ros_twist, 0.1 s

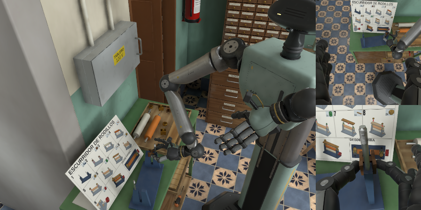R 460 -327 133, 64 -69 -33, -73 -68 1, 22, tips 0 -22 144, 23 78 145, 0 18 146, -23 79 145. L 414 90 621, 40 -62 -68, -85 -53 -2, 126, tips 0 76 145, 23 -74 147, 0 -74 147, -23 -74 147. Base. Camera 890 467 1195, -39 -67 -63, -85 53 -3

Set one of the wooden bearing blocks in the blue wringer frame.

right_twist: {linear: {x: -0.003, y: 0.000, z: -0.126}, angular: {x: 0.00, y: 0.00, z: 0.00}}
right_gripper: {position: 0.008}
right_thumb: {thumb_x: 0.000, thumb_y: 0.000, thumb_z: 0.000}
right_index: {index_x: 0.000, index_y: 0.000, index_z: 0.000}
right_middle: {middle_x: 0.000, middle_y: 0.000, middle_z: 0.000}
right_ring: {ring_x: 0.000, ring_y: 0.000, ring_z: 0.000}
left_twist: {linear: {x: 0.000, y: 0.000, z: 0.000}, angular: {x: 0.00, y: 0.00, z: 0.00}}
left_gripper: {position: 0.126}
left_thumb: {thumb_x: 0.000, thumb_y: 0.000, thumb_z: 0.000}
left_index: {index_x: 0.000, index_y: 0.000, index_z: 0.000}
left_middle: {middle_x: 0.000, middle_y: 0.000, middle_z: 0.000}
left_ring: {ring_x: 0.000, ring_y: 0.000, ring_z: 0.000}
cmd_vel: {linear: {x: 0.000, y: 0.000}, angular: {z: 0.00}}
